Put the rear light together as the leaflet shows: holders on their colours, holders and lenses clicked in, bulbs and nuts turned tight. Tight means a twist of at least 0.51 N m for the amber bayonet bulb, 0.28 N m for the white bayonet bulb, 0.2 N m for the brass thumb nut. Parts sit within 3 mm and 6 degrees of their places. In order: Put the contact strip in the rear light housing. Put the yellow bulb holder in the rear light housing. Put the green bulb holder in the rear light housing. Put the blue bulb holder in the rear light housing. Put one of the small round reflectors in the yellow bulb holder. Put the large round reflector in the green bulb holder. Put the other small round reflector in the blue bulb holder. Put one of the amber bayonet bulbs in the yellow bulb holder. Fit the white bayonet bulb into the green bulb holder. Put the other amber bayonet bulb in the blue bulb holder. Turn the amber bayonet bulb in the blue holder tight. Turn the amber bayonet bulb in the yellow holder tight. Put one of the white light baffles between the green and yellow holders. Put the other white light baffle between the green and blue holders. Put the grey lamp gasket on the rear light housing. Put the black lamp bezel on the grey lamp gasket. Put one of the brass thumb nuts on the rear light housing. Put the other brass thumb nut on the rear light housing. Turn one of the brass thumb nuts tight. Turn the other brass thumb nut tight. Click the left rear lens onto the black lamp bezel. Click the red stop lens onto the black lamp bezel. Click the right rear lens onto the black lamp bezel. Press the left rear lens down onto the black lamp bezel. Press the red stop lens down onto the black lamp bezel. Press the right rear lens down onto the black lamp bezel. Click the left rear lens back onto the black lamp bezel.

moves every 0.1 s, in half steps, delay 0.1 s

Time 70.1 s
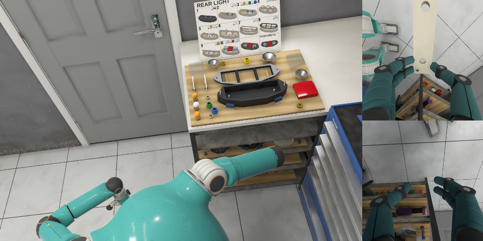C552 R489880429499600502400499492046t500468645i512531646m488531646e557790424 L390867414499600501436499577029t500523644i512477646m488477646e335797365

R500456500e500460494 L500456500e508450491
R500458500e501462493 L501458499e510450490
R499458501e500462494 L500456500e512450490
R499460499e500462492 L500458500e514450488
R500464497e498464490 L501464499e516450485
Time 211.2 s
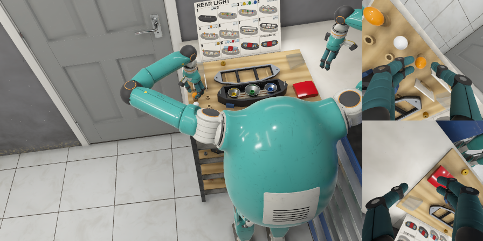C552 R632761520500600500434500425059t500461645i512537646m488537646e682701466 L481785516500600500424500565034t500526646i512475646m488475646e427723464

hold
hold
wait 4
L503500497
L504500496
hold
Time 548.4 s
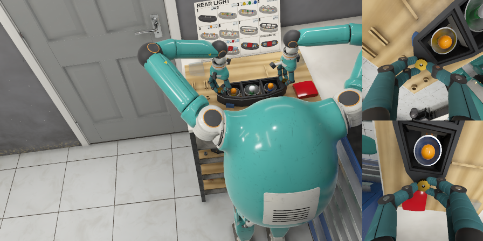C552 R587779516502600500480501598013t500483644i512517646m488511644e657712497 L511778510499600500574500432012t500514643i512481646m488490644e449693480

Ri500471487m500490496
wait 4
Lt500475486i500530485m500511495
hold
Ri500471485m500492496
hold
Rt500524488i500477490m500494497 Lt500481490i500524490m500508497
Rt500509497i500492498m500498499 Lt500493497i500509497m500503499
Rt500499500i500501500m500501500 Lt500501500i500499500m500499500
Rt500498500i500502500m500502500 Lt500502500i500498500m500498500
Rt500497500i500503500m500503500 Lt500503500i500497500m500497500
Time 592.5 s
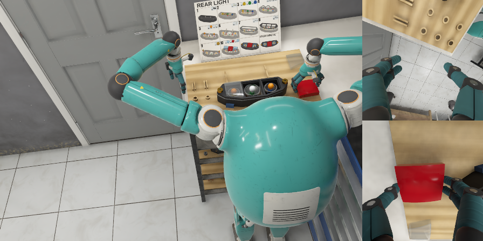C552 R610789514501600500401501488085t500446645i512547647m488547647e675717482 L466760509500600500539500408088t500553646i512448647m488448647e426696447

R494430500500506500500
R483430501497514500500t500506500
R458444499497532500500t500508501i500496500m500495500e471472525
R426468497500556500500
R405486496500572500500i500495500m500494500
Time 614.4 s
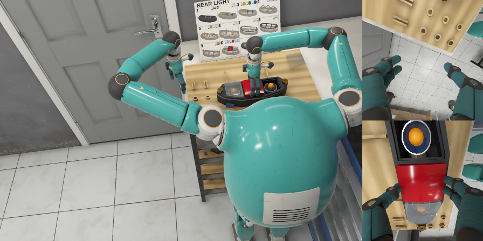C552 R549779512501600499507499400082t500450645i512549646m488549646e623720509 L466759509500600500539500408088t500553646i512448647m488448647e426696447

Rm500468495
hold
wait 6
R500512500
R500506500
R500502500
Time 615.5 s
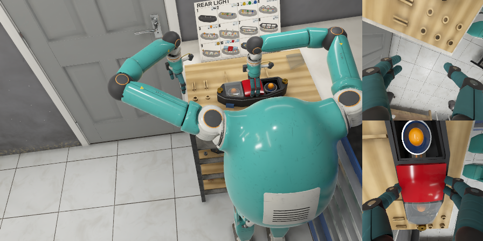C552 R549779512500600500507500400082t500450645i512549646m488549646e623720509 L466760509500600500539500408088t500553646i512448647m488448647e426696447

R500498500
R500494500
R500490500
R500490500
hold
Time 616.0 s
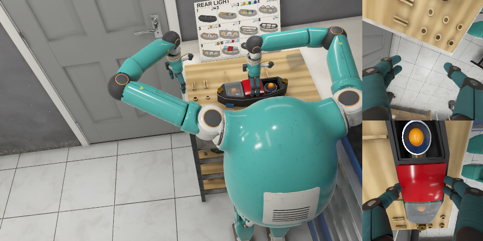C552 R549778512501600499507499400082t500450645i512549646m488549646e622720510 L466759509500600500539500408088t500553646i512448647m488448647e426696447

hold
hold
hold
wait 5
R500500500
R500502500
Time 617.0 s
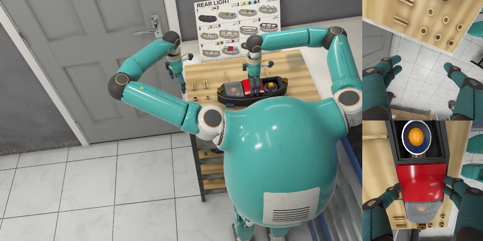C552 R549778512501600498507498400082t500450645i512549646m488549646e622720509 L466759509500600500539500408088t500553646i512448647m488448647e426696447

R500504500
R500504500
hold
R500502500
hold
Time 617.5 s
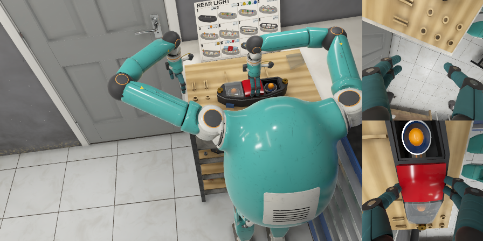C552 R549779512501600499507499400082t500450645i512549646m488549646e623720509 L466759509500600500539500408088t500553646i512448647m488448647e426696447

hold
Rt500530496i500475498m500475498
Rt500510500i500491500m500492500
Rt500499500i500501500m500501500
Rt500498500i500502500m500502500
Rt500497500i500503500m500503500
Rt500496500i500503500m500503500
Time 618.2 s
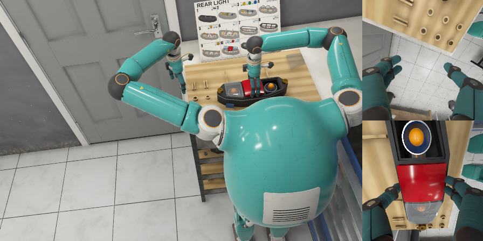C552 R549779512501600499507499400087t500448645i512552646m488551646e623720509 L466760509500600500539500408088t500553646i512448647m488448647e426696447

Rt500494500i500505500m500505500
Rt500496500i500504500m500503500
Rt500498500i500501500
hold
Rt500501500
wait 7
R500498500
R500488500
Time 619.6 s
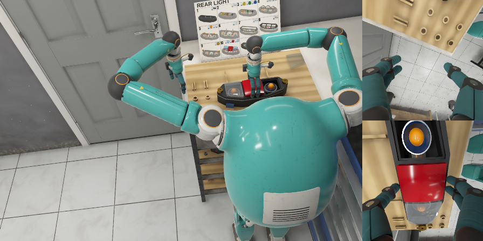C552 R549779512501600498507498400095t500444645i512556646m488556646e622721509 L466760509500600500539500408088t500553646i512448647m488448647e426696447

R500478500
R500474500
R500474500
R500484500
hold
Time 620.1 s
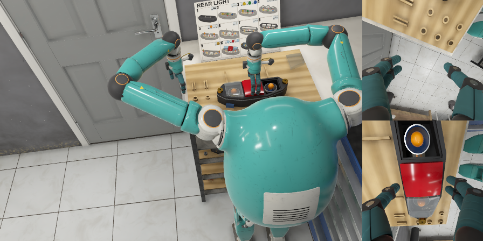C552 R549773512501600498507498400095t500444645i512556646m488556646e622718509 L466760509500600500539500408088t500553646i512448647m488448647e426696447

hold
R510498510500516500500t500499500
R525494520500536500500
R538496533500556500500e537488493
R548498542500572500500
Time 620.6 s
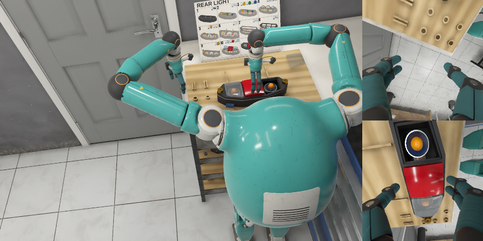C552 R551772514500600498494498400096t500443645i512556646m488556646e625717509 L466760509500600500539500408088t500553646i512448647m488448647e426696447

R552500546500580500500
R555502546500582500500
R555500546500582500500
R554498548500584500500e539490487
R552500546500584500500e535490486
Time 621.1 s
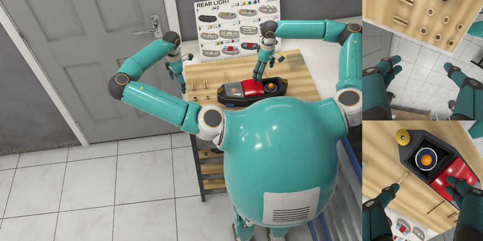C552 R566772526499600499428499430096t500443645i512556646m488556646e637716506 L466760509500600500539500408088t500553646i512448647m488448647e426696447

R555500546501584499500e534494488
R555500546501582499500e529496489
R555502546500582500500e527498489
R552498546500582500500e522494488
R554500548499584499500
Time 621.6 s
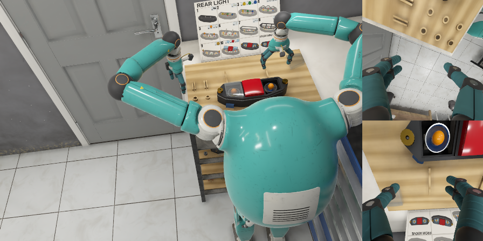C552 R581772539499600500400499502096t500443645i512556646m488556646e646714503 L466760509500600500539500408088t500553646i512448647m488448647e426696447

R555502546499584499500
R554500545500582500500
R554500548501582499500
R552500546501582499500e506494497
R554502545500584500500e504494498
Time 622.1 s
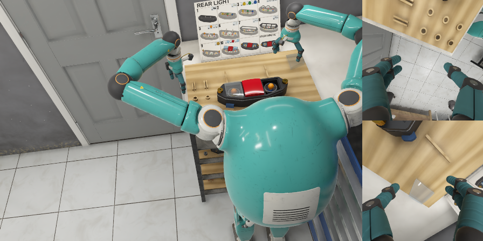C552 R596772551500600500432500573096t500443645i512556646m488556646e650714501 L466760509500600500539500408088t500553646i512448647m488448647e426696447

R551506545500580500500
R544530538500566500500
R532554527500548500500
R516560515500526500500
R504552504
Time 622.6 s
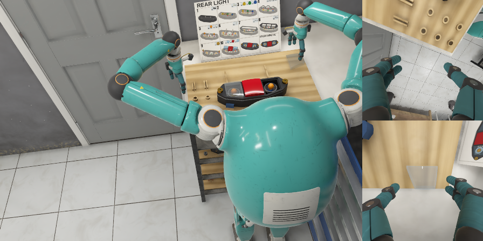C552 R608779562500600499492501600096t500443645i512556646m488556646e650717501 L466760509500600500539500408088t500553646i512448647m488448647e426696447

R500530500
hold
hold
hold
hold
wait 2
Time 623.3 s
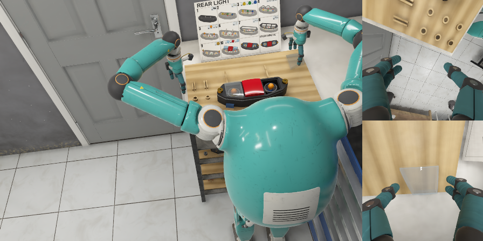C552 R609786563500600500495500600096t500443645i512556646m488556646e650721502 L466760509500600500539500408088t500553646i512448647m488448647e426696447

hold
R503510497500500497500
R506518497500498497500
R504524498
R503524500
R500522500
R500516500
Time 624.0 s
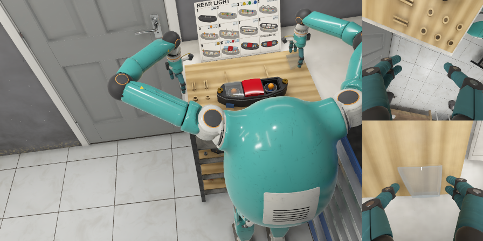C552 R610790562501600500494501600096t500443645i512556646m488556646e651723502 L466760509500600500539500408088t500553646i512448647m488448647e426696447

R500508500
hold
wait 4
Rt500509500i500491500m500491500
Rt500512500i500488500m500488500
Rt500511500i500488500m500488500
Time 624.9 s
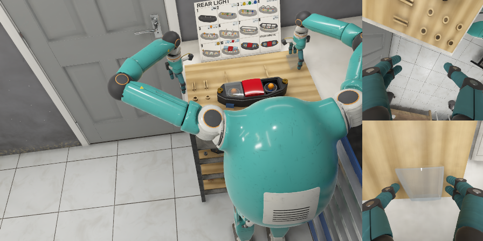C552 R610792562501600500494500600093t500444645i512554646m488554646e651724502 L466760509500600500539500408088t500553646i512448647m488448647e426696447

Rt500507500i500495500m500495500
Rt500493500i500499500m500499500
Rt500508501i500490500m500490500
Rt500523498i500479498m500479498
Rt500539492i500469494m500469494
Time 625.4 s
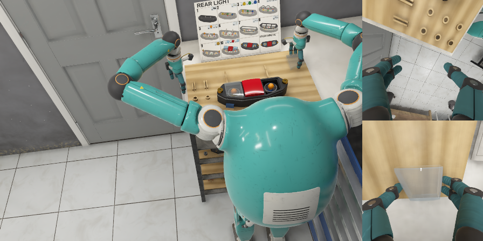C552 R610792562501600500494500600077t500450646i512544647m488544646e651724502 L466760509500600500539500408088t500553646i512448647m488448647e426696447

Rt500537492
Rt500538491i500468493m500469493
hold
hold
R500478500e500482500
R500452500
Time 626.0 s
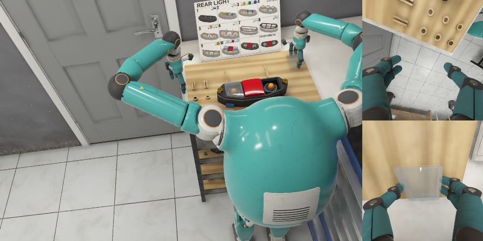C552 R610792562501600499494501600072t500453645i512542646m488542646e651724502 L466760509500600500539500408088t500553646i512448647m488448647e426696447

R500434500
R499428499t500536492i500469494m500470494
R494424492
R487428482
R466448457
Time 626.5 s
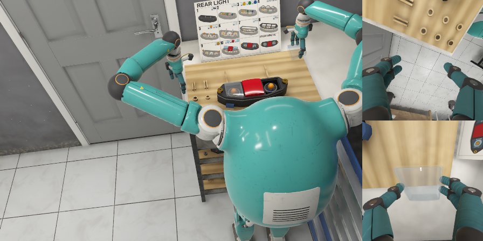C552 R609773561501600500494500600072t500453645i512542647m488542646e651715501 L466760509500600500539500408088t500553646i512448647m488448647e426696447

R447472434e510474490
R436488419e508478491
R432496415e503486494
R432500415499500501500e494490500
R432500415
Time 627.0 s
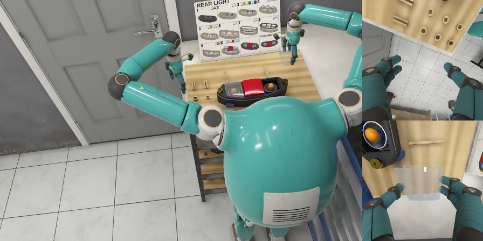C552 R593768541501600500494500600072t500453645i512542647m488542646e653709498 L466759509500600500539500408088t500553646i512448647m488448647e426696447

R431502413
R432500415499500501500
R434506416
R441514426
R460530449
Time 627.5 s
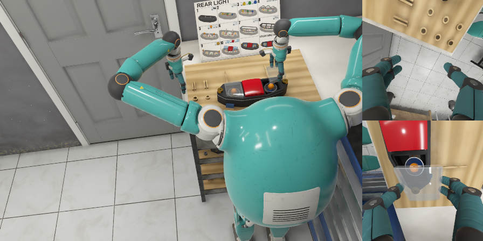C552 R575769518501600500494500600072t500453645i512542647m488542646e647707501 L466760509500600500539500408088t500553646i512448647m488448647e426696447

R482542478
R496532493
R500510500499500501500
R500500500
hold
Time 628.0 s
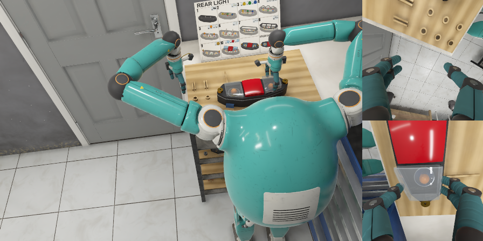C552 R571775513501600500494500600072t500453645i512542647m488542646e644711503 L466760509500600500539500408088t500553646i512448647m488448647e426696447

hold
hold
R501502501499498499500
R500502503497498497500
R502502504494498495500
R502502504494498492500
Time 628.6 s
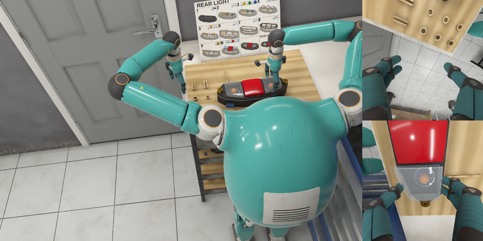C552 R571775514502600498493502600072t500453645i512542647m488542646e643711503 L466760509500600500539500408088t500553646i512448647m488448647e426696447

R502502504496496493500
R500502503496496496500e489494503
R501504501
R501506501499500499500
R499506501
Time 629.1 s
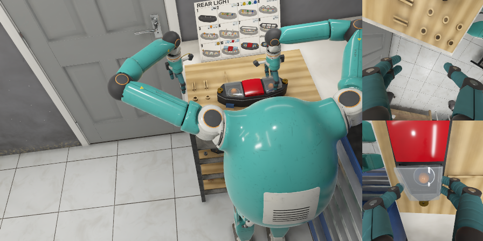C552 R572776514506600494491507599072t500453645i512542647m488542646e640710504 L466760509500600500539500408088t500553646i512448647m488448647e426696447

R497506503
R497504503
R496500502
R496500502
R497500503
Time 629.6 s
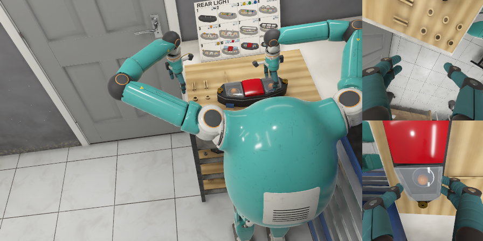C552 R571777515507600494491507599072t500453645i512542647m488542646e639711505 L466760509500600500539500408088t500553646i512448647m488448647e426696447

R499500501501500501500
R499502501504500504500
R500504500506500505500
R501504499506500505500
R501504499503500506500
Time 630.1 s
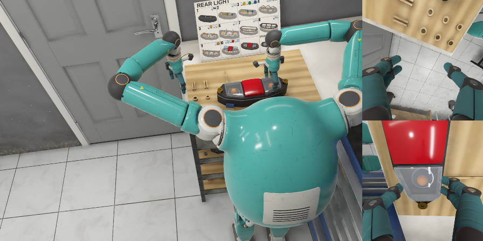C552 R571778515504600497491504600072t500453645i512542647m488541646e641711504 L466759509500600500539500408088t500553646i512448647m488448647e426696447

R501504499503500506500
R501504499
R503504497503500503500
hold
hold
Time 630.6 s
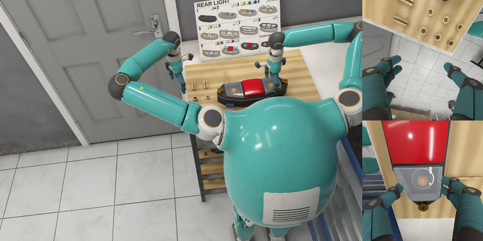C552 R571779515501600500492500600072t500453645i512542647m488541646e643712504 L466760509500600500539500408088t500553646i512448647m488448647e426696447

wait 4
R500506500
R500510500
R500512500
R500514500
R500516500
Rt500535493i500471494m500472494
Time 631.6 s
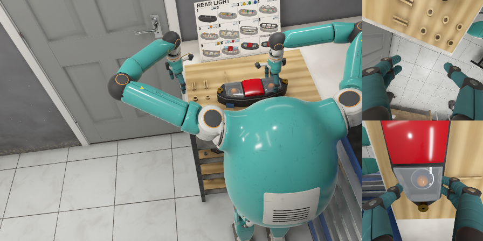C552 R571779515500600500492500600072t500453645i512542646m488541646e644712503 L466760509500600500539500408088t500553646i512448647m488448647e426696447

hold
hold
Ri500472495m500473495
R501514499t500534494
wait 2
R501510499
R501506499
R501502499
R501498499
R501494499
R501490499
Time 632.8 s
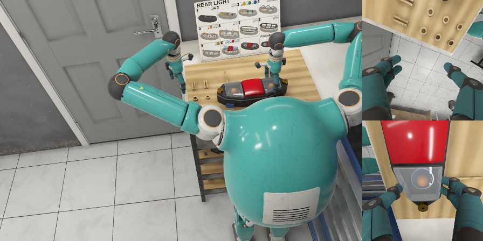C552 R571779515500600500492500600072t500452645i512541646m488541646e644712503 L466760509500600500539500408088t500553646i512448647m488448647e426696447

R500490500
hold
hold
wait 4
R500500500
R500504500
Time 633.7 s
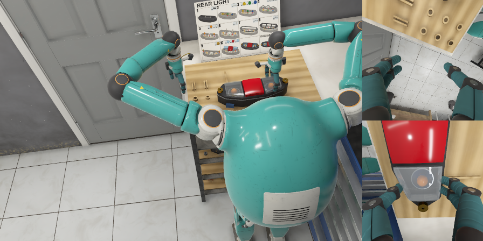C552 R571778515501600500492500600072t500452645i512541647m488541646e644712503 L466759509500600500539500408088t500553646i512448647m488448647e426696447

R500506500
R499504499
R499502499
hold
hold
Rt500518498i500485498m500486498
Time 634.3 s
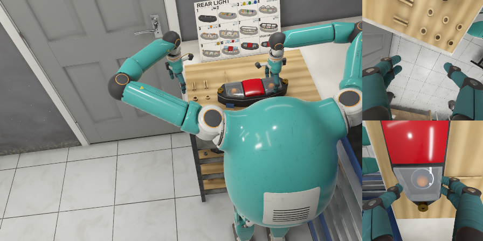C552 R572779515501600500492500600073t500452645i512542646m488541646e644712503 L466760509500600500539500408088t500553646i512448647m488448647e426696447

Rt500499500i500499500m500499500
Rt500499500i500501500m500501500
Rt500498500i500503500m500503500
Rt500497500i500504500m500504500
Rt500494500i500509500m500510500
hold
Rt500499500i500505500m500506500
hold
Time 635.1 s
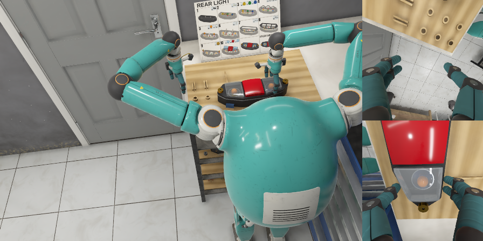C552 R571779514500600500492500600090t500445645i512551647m488551646e644712503 L466760509500600500539500408088t500553646i512448647m488448647e426696447

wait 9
R500494500
R500482500
R500474500
R500474500
R500480500
